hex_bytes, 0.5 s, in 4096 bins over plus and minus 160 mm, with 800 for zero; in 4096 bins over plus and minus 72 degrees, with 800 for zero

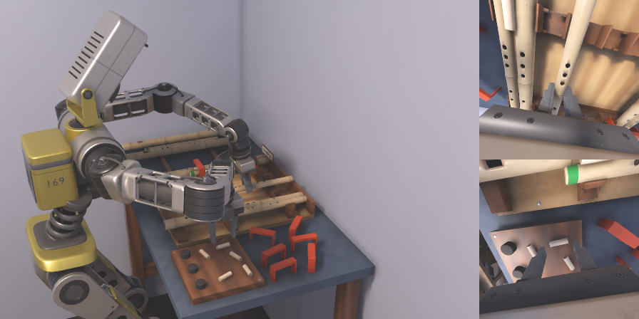R -49 923 1330, 0 100 0, 89 0 45, 52. L 23 907 1579, 16 98 6, -36 0 93, 19. Base. Camera 988, 0 45 89, 100 0 0

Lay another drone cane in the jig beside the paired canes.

801800919800800800871807809920800800800E6C800800800
